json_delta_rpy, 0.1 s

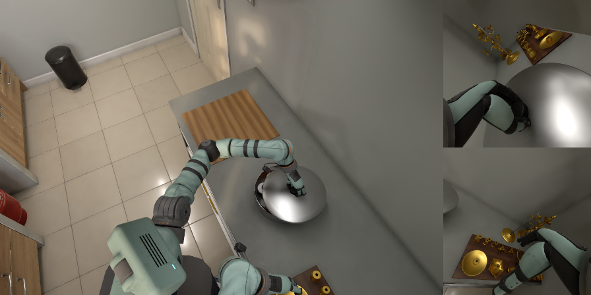R 404 22 367, 0 0 -100, 100 0 0, 81, tips 13 -10 103, 18 89 104, 3 90 105. L 491 418 134, 1 0 -100, -70 71 -1, 26, tips 12 -19 104, 18 -57 105, 3 -58 105. Base. Camera 349 -116 1232, -12 55 -82, 99 9 -9

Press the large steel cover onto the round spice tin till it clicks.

{"left": {"position": {"x": -8.6, "y": 7.0, "z": 0.0}, "rotation": {"roll": 0.2, "pitch": -0.3, "yaw": -1.4}, "grip": 0.11}}
